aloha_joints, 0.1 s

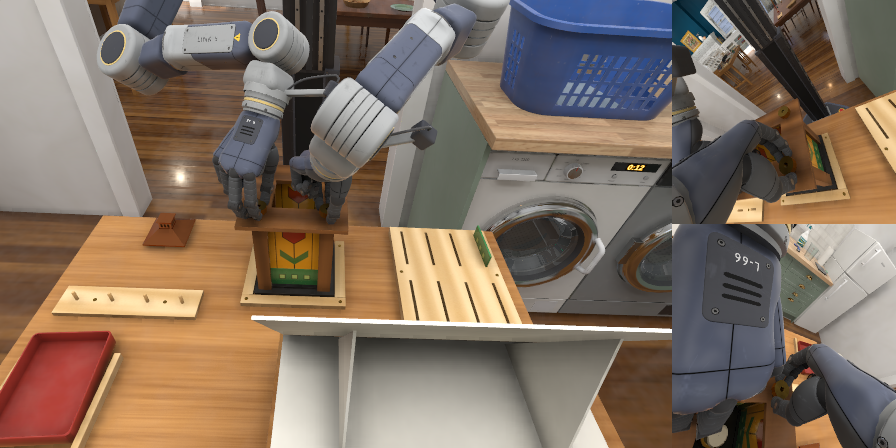R joints 17 45 -75 92 7 -98 81, 503 -52 189, 0 1 -100, 92 -39 0, 20, tips 15 29 124, 24 64 125, 6 65 125, -10 40 65, -21 39 58. L joints 2 73 -83 31 102 -105 -133, 504 57 188, 0 0 -100, 96 29 0, 21, tips 15 -29 124, 24 -65 125, 6 -64 125, -10 -40 66, -21 -39 59. Torso joints 755. Base. Camera 973 46 577, -74 4 -67, 0 100 6
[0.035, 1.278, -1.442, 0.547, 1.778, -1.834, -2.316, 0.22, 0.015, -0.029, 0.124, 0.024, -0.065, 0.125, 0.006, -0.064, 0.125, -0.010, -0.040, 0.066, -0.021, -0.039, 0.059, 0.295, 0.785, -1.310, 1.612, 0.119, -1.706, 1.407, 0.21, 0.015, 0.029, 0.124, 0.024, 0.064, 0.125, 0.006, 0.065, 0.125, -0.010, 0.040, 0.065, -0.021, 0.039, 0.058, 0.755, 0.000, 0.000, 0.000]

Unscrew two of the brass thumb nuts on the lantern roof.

[0.085, 1.262, -1.421, 0.611, 1.782, -1.791, -2.205, 0.05, 0.016, -0.047, 0.119, 0.023, -0.058, 0.123, 0.006, -0.054, 0.122, -0.010, -0.040, 0.063, -0.020, -0.039, 0.057, 0.351, 0.781, -1.340, 1.645, 0.138, -1.639, 1.315, 0.04, 0.017, 0.049, 0.118, 0.023, 0.054, 0.122, 0.006, 0.056, 0.121, -0.010, 0.040, 0.062, -0.020, 0.039, 0.056, 0.755, 0.000, 0.000, 0.000]
